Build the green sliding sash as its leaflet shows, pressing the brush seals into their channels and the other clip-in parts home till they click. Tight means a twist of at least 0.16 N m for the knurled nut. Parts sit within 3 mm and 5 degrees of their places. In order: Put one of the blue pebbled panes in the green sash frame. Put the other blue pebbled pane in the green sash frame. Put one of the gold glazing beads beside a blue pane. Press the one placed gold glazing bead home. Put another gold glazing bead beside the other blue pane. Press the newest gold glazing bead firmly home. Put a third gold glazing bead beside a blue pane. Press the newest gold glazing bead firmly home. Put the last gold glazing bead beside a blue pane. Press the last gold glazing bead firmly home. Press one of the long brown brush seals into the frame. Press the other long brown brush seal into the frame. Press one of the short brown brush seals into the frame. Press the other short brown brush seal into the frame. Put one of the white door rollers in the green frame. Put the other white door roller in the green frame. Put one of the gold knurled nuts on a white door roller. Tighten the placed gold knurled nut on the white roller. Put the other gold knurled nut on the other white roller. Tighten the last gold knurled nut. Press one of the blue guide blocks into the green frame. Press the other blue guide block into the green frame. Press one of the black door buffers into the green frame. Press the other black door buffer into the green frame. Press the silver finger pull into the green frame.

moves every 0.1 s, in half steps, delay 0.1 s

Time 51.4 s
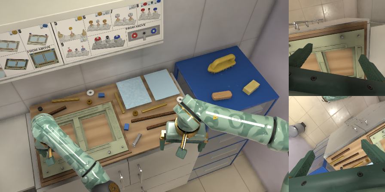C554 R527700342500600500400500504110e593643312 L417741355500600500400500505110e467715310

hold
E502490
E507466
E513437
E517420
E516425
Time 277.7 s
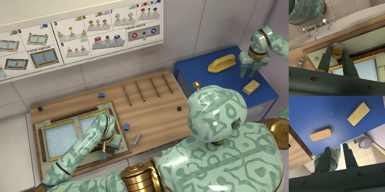C554 R609722438500600500599500510028e669686401 L461761369499600501403499524025e419723312

hold
L500498497500488500510
L500498497500476500500
L500498497500470500500
L501500498500474500500
L501500498500484500500
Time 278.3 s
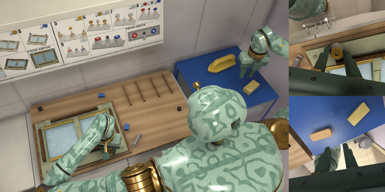C554 R609722438500600500599500510028e669686401 L460761368499600501400499508035e419724312

hold
hold
L500498500500500500506
hold
L500500500
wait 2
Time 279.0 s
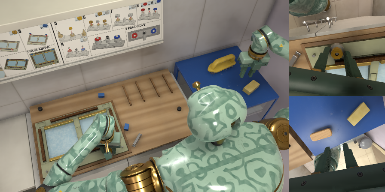C554 R609722438500600500599500510028e669686401 L460761368499600501400499503035e419724312

hold
L500498500
L500488500
L501478498
L504462505500510500500
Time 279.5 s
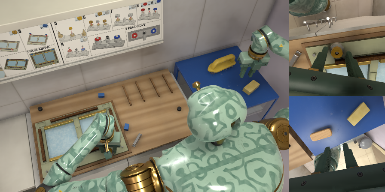C554 R609722438500600500599500510028e669686401 L461759368499600501400499503041e419723312

L509452514500524500500
L519462536500552500500
L528478553500578500500
L535490565500592500500e504470582
L536496566500596500500e507462579
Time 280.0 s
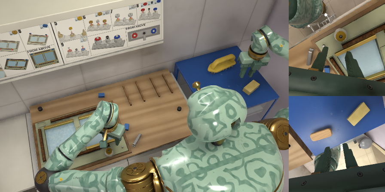C554 R609722438500600500599500510028e669686401 L466751379499600501415499553041e419718329

L535498565500598500500
L536498566501598498500
L535502567501598498500
L533508563501594498500
L528522550501576498500
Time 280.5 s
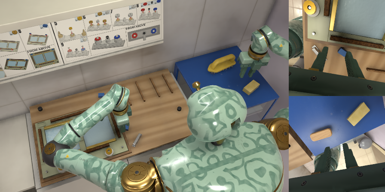C554 R609722438500600500599500510028e669686401 L475752396500600500487500599041e424712348

L520536534503552500500
L510538517503526500500
L504528505
L500514500
hold
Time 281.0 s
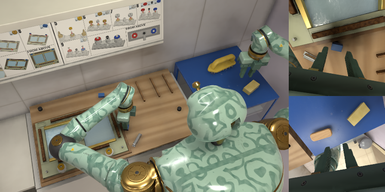C554 R609722438500600500599500510028e669686401 L478759401500600501512499599041e427714351

L500500497500500500500
hold
L501500498500500500493
hold
hold
hold
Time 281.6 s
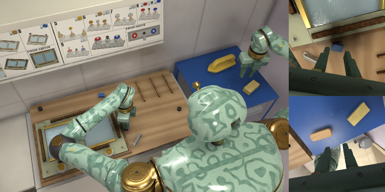C554 R609722438500600500599500510028e669686401 L478759401500600501512499599034e427715351

hold
L500504500
L500512500
L501522498
L501530498
L500526500
L500518500
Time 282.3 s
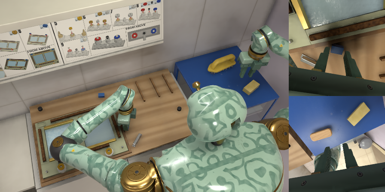C554 R609722438500600500599500510028e669686401 L478765401500600501512499599034e427718350

hold
hold
hold
L498500499500500500466
hold
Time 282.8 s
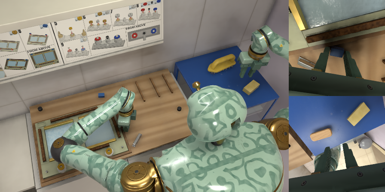C554 R609722438500600500599500510028e669686401 L478766401500600501512499599029e427718350

hold
L501500498
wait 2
L500490500
L500478500
L500460500
L497448500500502500500
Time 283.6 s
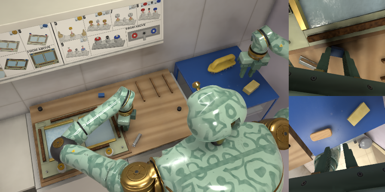C554 R609722438500600500599500510028e669686401 L478763401500600501512499599029e427716351

L490444510502512501500
L479448522503526502500
L461464541505548504500
L446480557506568505500
L437492566509580504500
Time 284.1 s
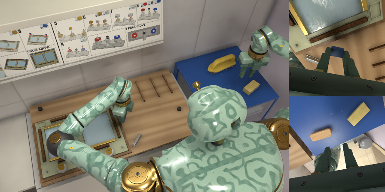C554 R609722438500600500599500510028e669686401 L472751408499600503537497593029e426706352

L435496569512582504500
L434502571513582502500
L439508567512578501500
L454524553509560501500
L471538536507538500500
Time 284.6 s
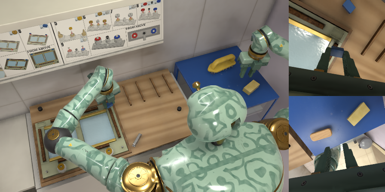C554 R609722438500600500599500510028e669686401 L455752425502599512589492545029e426703353

L488538521503518500500
L497528508
L502514501
hold
hold
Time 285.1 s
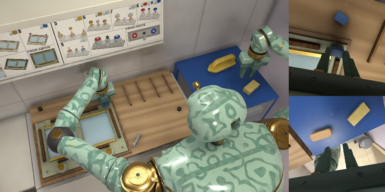C554 R609722438500600500599500510028e669686401 L453759429504599514594492534029e427706354

hold
L501504498
L501510498502500501500
L500510497
L500506497
L499502494498500499500
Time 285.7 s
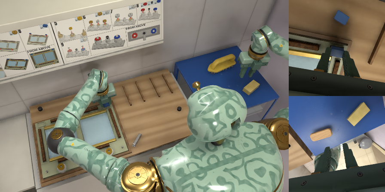C554 R609722438500600500599500510028e669686401 L453761429503599514594492534029e427707353

L497502493494502501500
L498504496485502504500
L498504499477500508500
L500502497481500506500
L500502497
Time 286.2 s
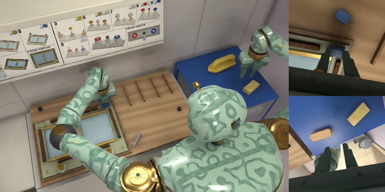C554 R610722438500600500599500510028e669686401 L453761429500600503594499534029e430705359

hold
hold
L500508497
L500516497
L498524496
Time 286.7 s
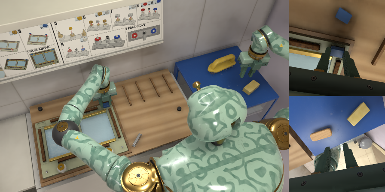C554 R610722438500600500599500510028e669686401 L453762429500600502594499534029e430705359

L498532496
L498534496
L498530496
L498518496
L498504496
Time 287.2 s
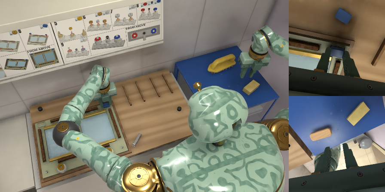C554 R610722437500600500599500510028e669686401 L453762429500600502594499534029e430705359

L498502496
hold
hold
hold
L498502496497500500510
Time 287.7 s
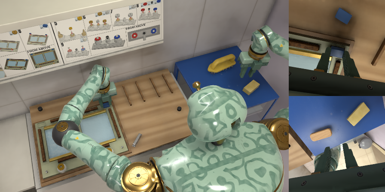C554 R610722438500600500599500510028e669686401 L453762429500600502594499534029e430705359

hold
hold
hold
L501496498
L501488498502500501500
L500480500504500501500
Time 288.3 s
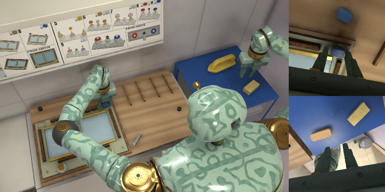C554 R609722438500600500599500510028e669686401 L452762428500600501594500534039e430705359

L500466500512500504500
L499456502520500507500
L492454514524510508500
L483464530527520507500
L473482547531530508500
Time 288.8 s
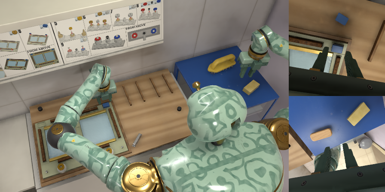C554 R609722438500600500599500510028e669686401 L451752430495599516596500529039e427702354

L470502555534534507500
L475524551526526504500
L485540538516514502500
L494538525507506500500
L498528513503502500500
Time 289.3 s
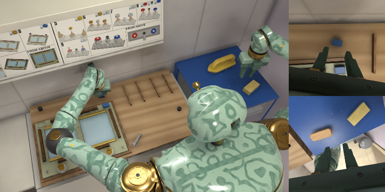C554 R609722438500600500599500510028e669686401 L445756442496593538600500509039e427708353

L499514504
hold
hold
L502506501
L499514504
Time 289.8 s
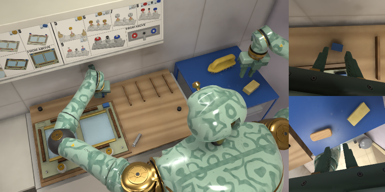C554 R609722438500600500599500510028e669686401 L445759444497592538600500508039e427709353

L499524509500502500500
L499530512
L501526508
L501516506
L500508503
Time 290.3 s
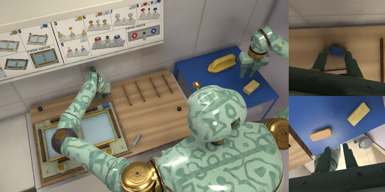C554 R609722438500600500599500510028e669686401 L445766446497592538600500508039e429712355

hold
hold
hold
L501498498500500500461
hold
hold
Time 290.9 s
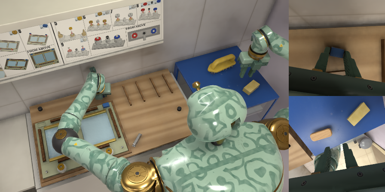C554 R609722438500600500599500510028e669686401 L445766446497592538600500508029e429712356

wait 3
L499490494
L500478490
L502460484
L501448478
L490442470500498500500
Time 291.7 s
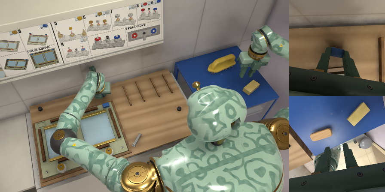C554 R609722438500600500599500510028e669686401 L445760444497592538600500508029e427709353

L477446461502496501500
L444462447503494502500
L415478436503490502500
L397490428503488502500
L391496426504486505500
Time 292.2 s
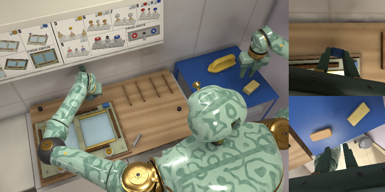C554 R609722438500600500599500510028e669686401 L432750431493591540599501514029e419705336

L391500426504486505500
L390500427504486505500
L388500426505486506500
L388500426505486506500
L391502428504486505500
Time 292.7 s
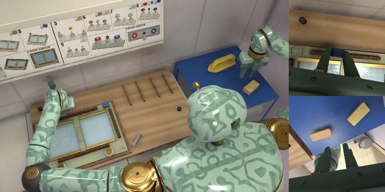C554 R609722438500600500599500510028e669686401 L403750411484589543596505526029e415703314

L395508436503486507500
L420526464
L449540492502496504500
L476538510
L489528512
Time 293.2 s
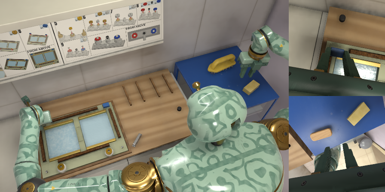C554 R609722438500600500599500510028e669686401 L382756401477587543594508534029e415704309

hold
L500504503
hold
hold
L501504498
L501508498
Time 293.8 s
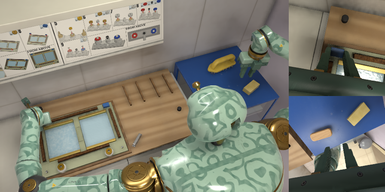C554 R609722438500600500599500510028e669686401 L381759403477587543594509534029e415705310

L500508500498498499500
L500506500
L504504498500500497500
L508502496498500496500
L505502496492500487500
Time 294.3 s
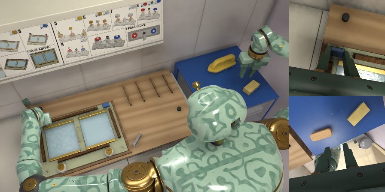C554 R609722438500600500599500510028e669686401 L381761402477588542594507534029e415705311

L501506498485500479500
L503504500487500483500
hold
hold
hold
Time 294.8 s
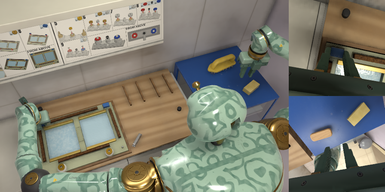C554 R609722438500600500599500510028e669686401 L381762402487592536594500534029e415706316

L503508500
L503516500
L503524500
L503530500
L503532500
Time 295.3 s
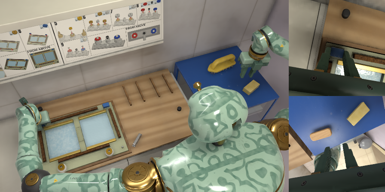C554 R610722437500600500599500510028e669686401 L381762402486592537594501535029e415706315

hold
L501518498
L504504498
L504502498
hold
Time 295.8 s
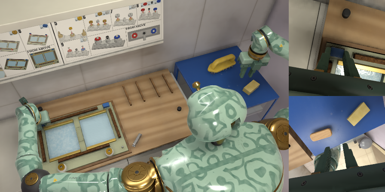C554 R609722438500600500599500510028e669686401 L381762402486592536594500535029e415706316

L504500498
hold
L500498500500500500500
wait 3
L501498498500500500510
L501498498500500500506
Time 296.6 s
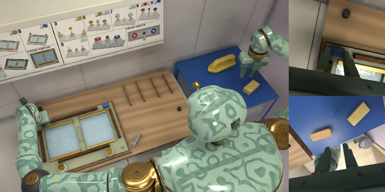C554 R609722438500600500599500510028e669686401 L381762402486592536594500535039e415706316

hold
L502492497
L506484492
L509466484498500499500
L514450481
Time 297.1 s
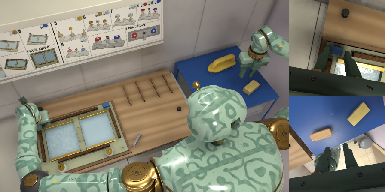C554 R609722438500600500599500510028e669686401 L382758401486592536594500535035e415705314

L545450488497500498500
L582462500495500496500
L613478511492500497500
L629490520492500497500
L637500523491500496500
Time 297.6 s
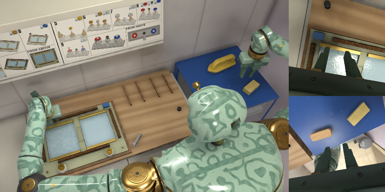C554 R609722438500600500599500510028e669686401 L404750402488594532594500535035e415702312

L638502524491500496500
L641500523491500496500
L641498523491500496500
L638500524491502496500e515500585
L637500523491502496500
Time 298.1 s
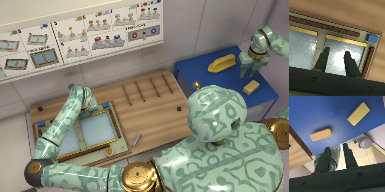C554 R609722438500600500599500510028e669686401 L441750408491597524594500535035e417704329

L634500523491500496500
L637500523491500496500
L637500523491500496500
L637498523491500496500
L635498522491500496500
